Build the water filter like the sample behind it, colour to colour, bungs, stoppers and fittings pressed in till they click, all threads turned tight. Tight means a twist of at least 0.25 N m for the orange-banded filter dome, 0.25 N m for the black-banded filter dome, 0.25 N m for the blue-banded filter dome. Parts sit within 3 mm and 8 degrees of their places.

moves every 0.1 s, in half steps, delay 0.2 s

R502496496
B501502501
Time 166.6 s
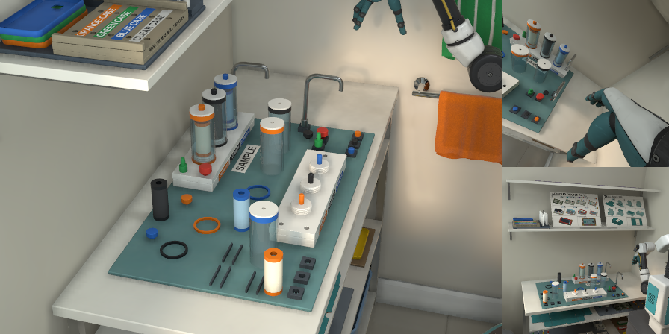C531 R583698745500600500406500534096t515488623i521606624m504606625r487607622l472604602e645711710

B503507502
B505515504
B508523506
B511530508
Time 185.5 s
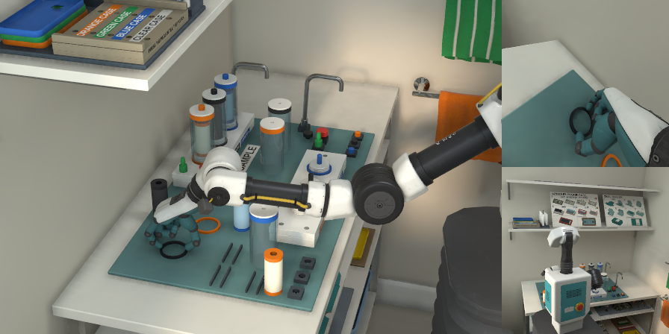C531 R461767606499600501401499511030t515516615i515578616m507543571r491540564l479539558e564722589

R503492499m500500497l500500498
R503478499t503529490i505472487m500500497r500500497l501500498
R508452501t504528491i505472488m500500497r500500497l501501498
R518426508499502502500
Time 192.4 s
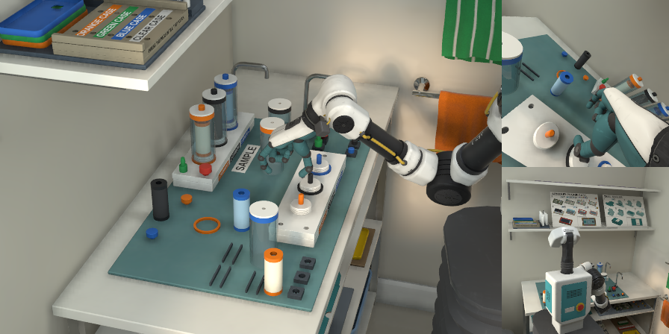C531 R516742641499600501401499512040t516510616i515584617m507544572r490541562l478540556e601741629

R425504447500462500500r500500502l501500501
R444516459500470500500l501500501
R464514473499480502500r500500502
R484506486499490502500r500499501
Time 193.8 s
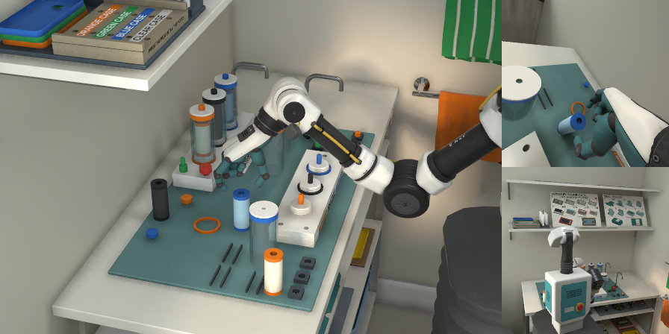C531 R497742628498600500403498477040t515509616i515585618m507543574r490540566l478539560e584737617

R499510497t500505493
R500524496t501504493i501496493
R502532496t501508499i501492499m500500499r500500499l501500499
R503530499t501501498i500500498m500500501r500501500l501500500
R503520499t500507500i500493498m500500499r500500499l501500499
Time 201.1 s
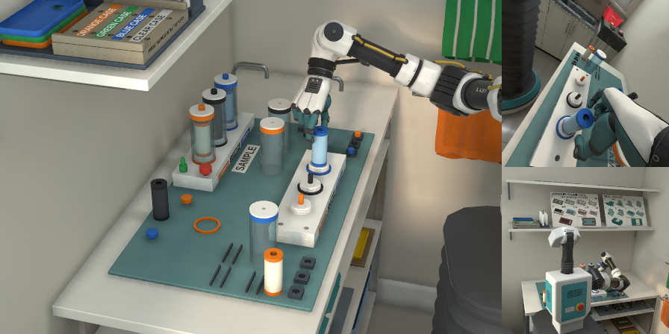C531 R540737675505600497456500410042t515508616i515586617m507544568r490540560l479539554e616705667

R501488498m500500503r500500502
R501474498t501500500m500500502r500500502
R496452494500502500500r500500502l500500501
R487430485500506500500r500500502
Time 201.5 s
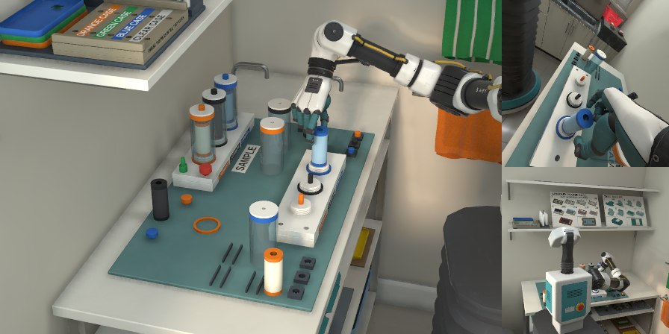C531 R540736675505600497456500410040t515509616i515585617m507544573r490541563l478540558e616704667

R464432468502516501500r500500502l500499501
R436454447501526503500
R418490433501534503500
R411522430501536503500l501500501
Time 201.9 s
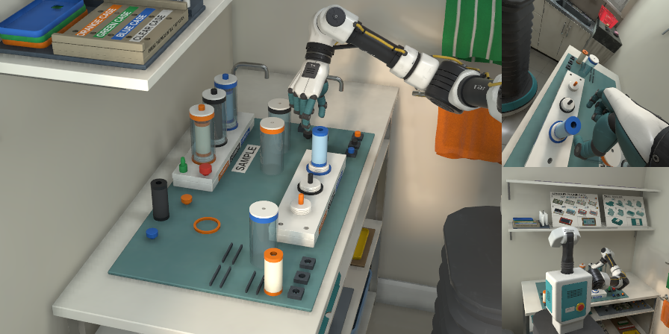C531 R535725672504600497450500414040t515509616i515585617m507544574r490540565l478539559e610704665

R414546433501534503500
R414554433501534503500
R416556434501536503500
R418556435503534503500
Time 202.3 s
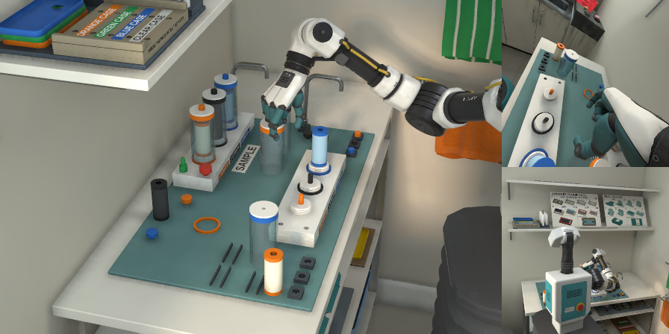C531 R518730658503600497431499428040t515509616i515585617m507544574r490540566l479539560e597717653

R418558435503534503500
R418558435504534502500
R418558435504534502500
R418560435504534502500
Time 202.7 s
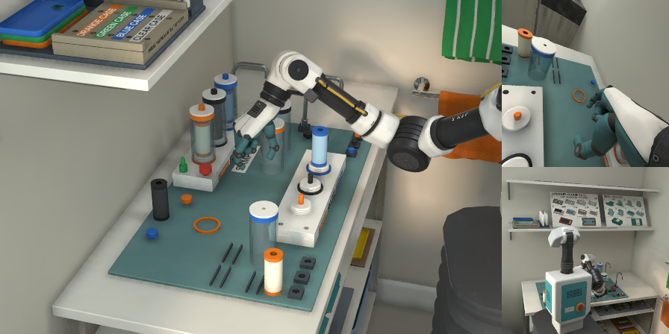C531 R500742646501600497416499446040t515509616i515585617m507544574r490540566l479539560e585727635

R422564439503532503500
R430568445504528502500
R446562458504522502500
R465544471504516502500
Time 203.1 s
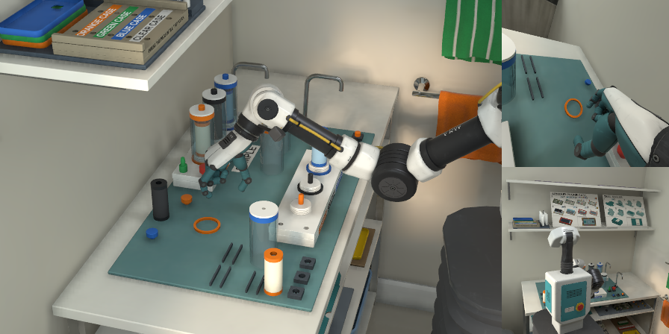C531 R484755633500600498406499467040t515509616i515585617m507544574r490540566l479539560e576730616

R482526486
R494510493502504501500
hold
hold
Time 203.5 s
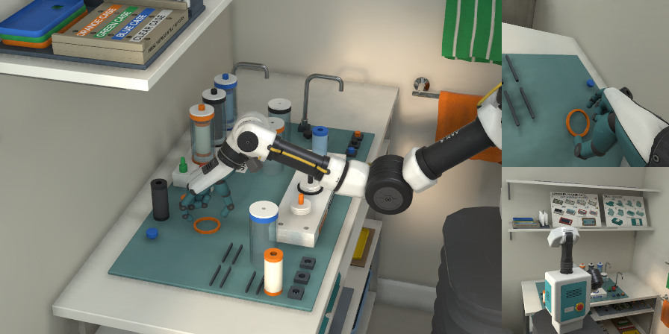C531 R477763628499600499403499476040t515509616i515585617m507544574r490540566l479539560e573730610

hold
R503504499
R503510499501500503500
R503516499
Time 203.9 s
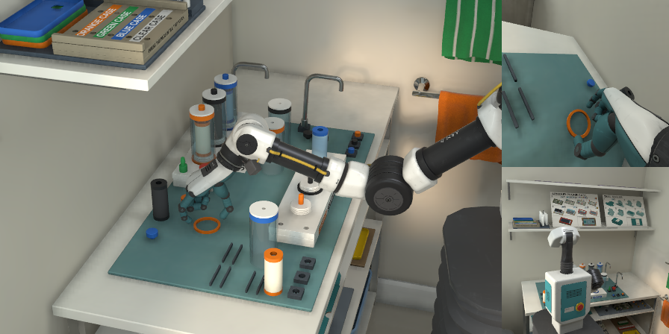C531 R477764628499600500403499476040t515509616i515585617m507544574r490540566l479539560e573730610

R503514499
R503508499
hold
hold
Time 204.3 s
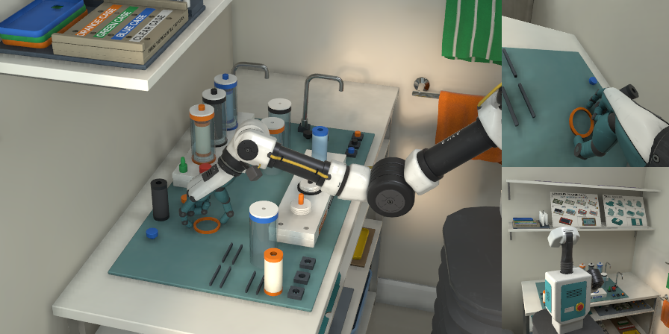C531 R477767629498600500403498476040t515509616i515585617m507544574r490540566l479539560e574731610

Rt500503495i500496495
Rt500512499i501487498m500500499r500500499l500500499
Rt502528494i503472493m500500497r500500497l500500497
Rt504536488i506466485
Rt503529490i504473488m500500497r500500497l501500497
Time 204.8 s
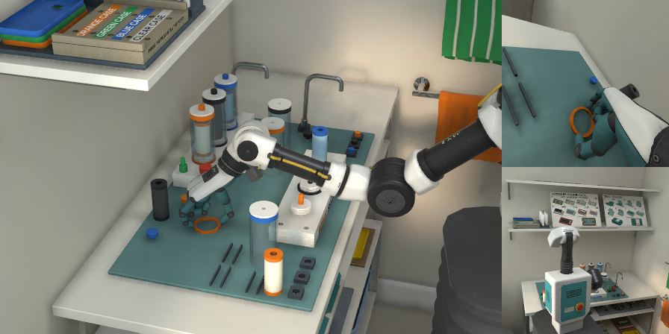C531 R477767629498600500403498476032t515514614i516578615m507544574r490540566l479539559e574731610

Rt503529489i503473487m500500497r500500497l501501498
R502494496i499472486m500500497l501501498
R501482498t505529490i503472487m500500497r500500497l500500498
R508460497i503473487m500500497r500500497l500500498
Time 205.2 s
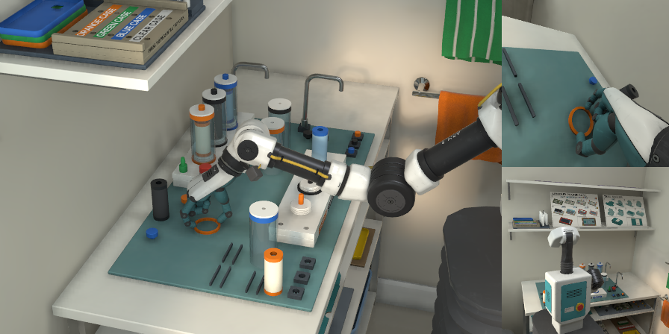C531 R477767629498600500403498476031t514515614i517578615m507544570r490540562l479540556e574731610

R520434500t504528491i503474489m500500497l500500498
R544428500500504500500t503527491i503475489m500500497r500501497l500501498
R571434503498508499500
R594442505498510499500t503526492i504477490m500500497l500501498
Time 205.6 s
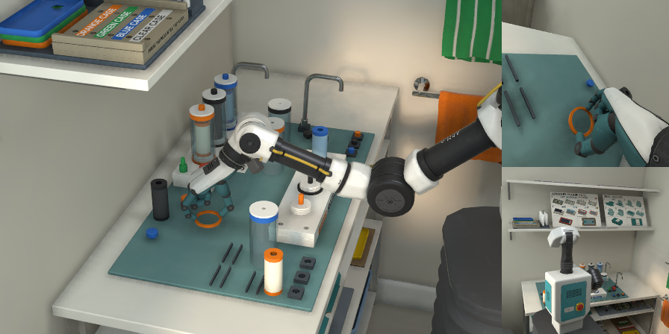C531 R479758629498600500403498477031t516515614i516577615m507544566r490540559l479540553e576732611

R602444506498508499500t503525493i504478491m500501498r499501499
R603446505498508499500t503524493m500501498l500501499
R603448505498510499500t502523494i503479492r499501499
R602452506498510499500r500502499
